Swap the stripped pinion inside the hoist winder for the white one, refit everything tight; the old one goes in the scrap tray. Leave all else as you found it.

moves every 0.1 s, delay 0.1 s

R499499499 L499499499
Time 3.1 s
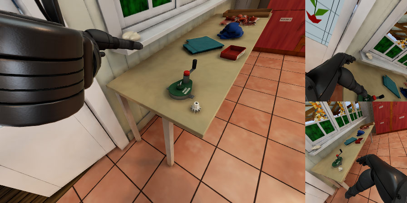C543 R579552274430555546554499584096t515488623i521606624m504606625r487607622l472604602e619586183 L475523327547536581586500450096t515512623i521394624m504394625r487393622l472396602e402486265 E526528

E492502
E471508
E441517
E408526
E378534
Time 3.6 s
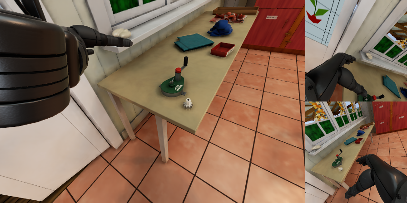C545 R575552282426555539547499588096t515488623i521606624m504606625r487607622l472604602e623585194 L466522324539536585591500458096t515512623i521394624m504394625r487393622l472396602e399485256 E520530

E356540
E343544
E341545
E351542
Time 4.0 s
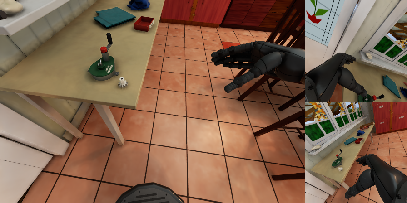C555 R537549314416555497496499600096t515488623i521606624m504606625r487607622l472604602e622582263 L421519296491536593600500509096t515512623i521394624m504394625r487393622l472396602e398482204 E489539

E369537
E397529
E432519
hold
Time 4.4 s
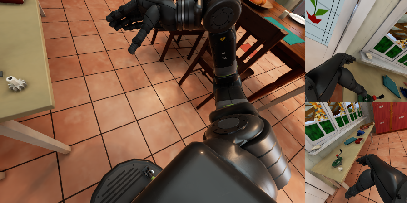C558 R484548324431555452443499582096t515488623i521606624m504606625r487607622l472604602e584581326 L397518247443536574579500561096t515512623i521394624m504394625r487393622l472396602e427481156 E455548

hold
hold
hold
hold
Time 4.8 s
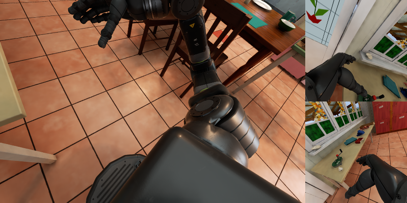C558 R473548322438555444433499574096t515488623i521606624m504606625r487607622l472604602e571581337 L396518234434536566571500571096t515512623i521394624m504394625r487393622l472396602e437481148 E448550

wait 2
R500496499 L501497498
R501492498e504490499 L501492498e506491499
R502486498501500501500e508483497 L502486497501500501500e511482499
R502480498e510476494 L503480497e513473501
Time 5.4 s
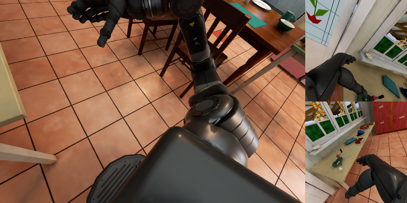C558 R472547322438555444433499574096t515488623i521606624m504606625r487607622l472604602e571581338 L395518234434536566570500571096t515512623i521394624m504394625r487393622l472396602e437482148 E448550

R502476498e509472495 L503477497e512470501
R501472498e507467496 L501473498e512468501
R500471499e507466497 L500472499e511469500
R500474499e506470496 L500474499500500500500e507471501
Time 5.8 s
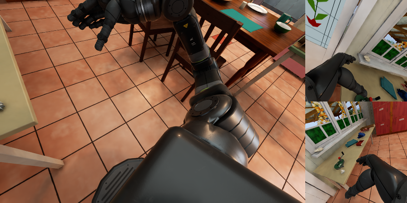C556 R466548326438555444432498573096t515488623i521606624m504606625r487607622l472604602e568581341 L390519237433534566570500572096t515512623i521394624m504394625r487393622l472396602e438482152 E448550

R500475499e505471496 L500475499e503473501
R500477499e505473495 L499477499e501474501
R499478500e505474495 L499479499e500475502
R499478499e505475495 L500479499e499476501
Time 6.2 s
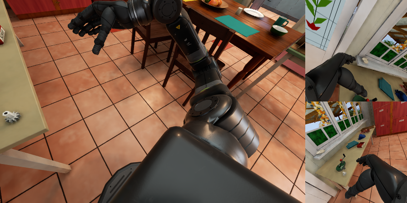C555 R460550330438555443432498573096t515488623i521606624m504606625r487607622l472604602e564580344 L385520241432534565569500572096t515512623i521394624m504394625r487393622l472396602e435482156 E448550

R499477499e504474496 L500477499e499476501
R500476500e504473496 L499476499e499476500
R499477500e504473496 L499477500e499476501
R499478499e504474496 L499478500e499476501
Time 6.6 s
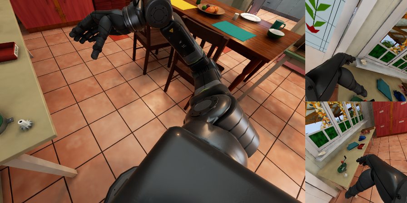C554 R455552334439555443431498573096t515488623i521606624m504606625r487607622l472604602e560581347 L380522245432534565569500572096t515512623i521394624m504394625r487393622l472396602e430483160 E448550

R499478500e503475497 L499479500e499477501
R499478500e503475497 L499478499e500478500
R499477500e503475498 L499478500e500478500
R499478499e503475498 L499478500e500478500
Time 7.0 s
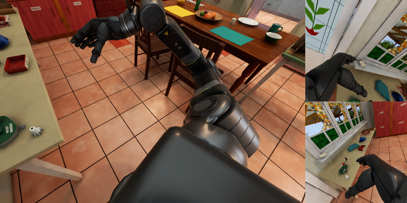C552 R451553337439555443431498573096t515488623i521606624m504606625r487607622l472604602e557580349 L376524248432534565569500572096t515512623i521394624m504394625r487393622l472396602e426484163 E448550

R499479500e503476498 L498480500e499479501
R499479500e503476498 L498479500e499479500
R499479500e503476498 L498480500500500499500e499479501
R499480499e503476498 L499480500e499479501
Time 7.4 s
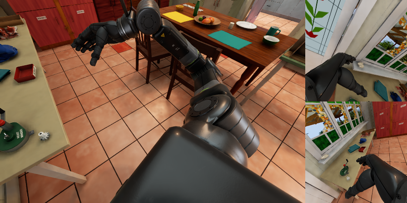C551 R447554340439555443431498572096t515488623i521606624m504606625r487607622l472604602e555580350 L372525250432534565569500572096t515512623i521394624m504394625r487393622l472396602e422485166 E448550

R499480500500500499500e503475498 L499480499e499479501
R499481500e504475498 L499481499e498478502
R499485500e506476497 L499486500e497479503
R499490499e506483498 L499491500499500500500e498486503
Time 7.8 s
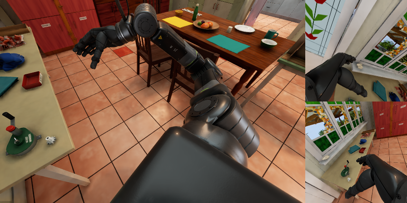C550 R445556341439555443431499572096t515488623i521606624m504606625r487607622l472604602e554579351 L370527252432535565569500572096t515512623i521394624m504394625r487393622l472396602e420486168 E448550

R499496500e504491500 Le499494502
R499499500499500500500
hold
L499498499
